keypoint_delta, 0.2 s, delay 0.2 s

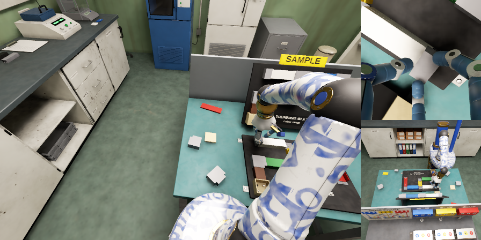R 378 622 440, 25 97 -3, -96 25 13, 34, tips 0 -20 144, 27 10 146, -26 10 146. Base. Camera 1553, 0 76 65, 100 0 0

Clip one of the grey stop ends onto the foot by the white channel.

R500505500486503503514495499t500499500i488498496m513498496
